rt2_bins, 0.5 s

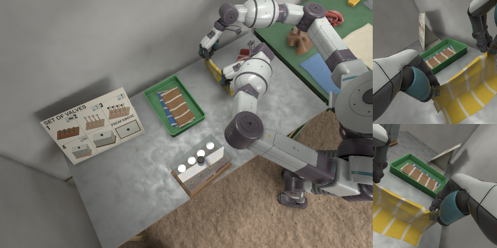R 816 -365 160, 6 8 -100, 66 74 9, 0, tips 21 46 154, 29 65 155, 5 62 154. L 682 -239 143, 19 -3 -98, -79 -60 -13, 0, tips 21 -47 154, 27 -65 155, 7 -63 154. Base. Camera 611 542 1268, 17 -39 -91, -96 -27 -6

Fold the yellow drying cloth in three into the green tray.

0 147 150 98 128 128 128 255 128 128 128 128 128 128 128 128 128 146 150 100 136 137 129 255 128 128 128 128 128 128 128 128 128 128 128 128
